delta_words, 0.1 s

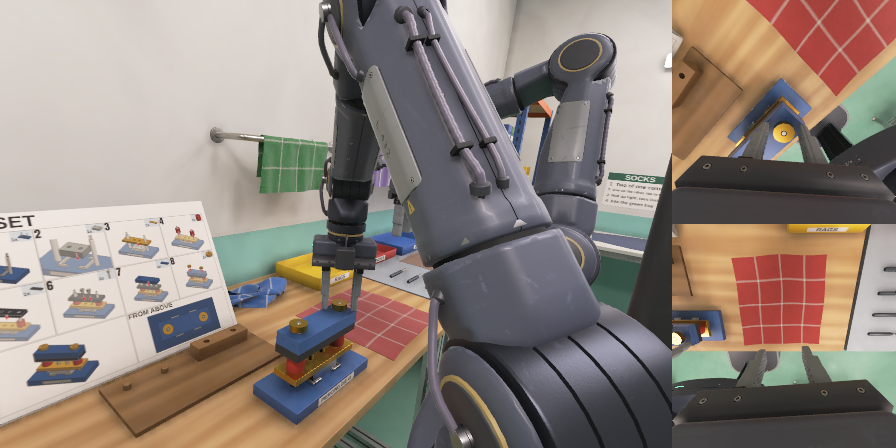R 172 166 806, 0 100 -1, 53 1 85, 50. L 31 270 598, 1 100 -1, 100 -1 3, 42. Base. Camera 406, 2 20 98, 100 -9 0

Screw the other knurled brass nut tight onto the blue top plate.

R right 0 L right 0 tipaway 0 close 4 B500500500
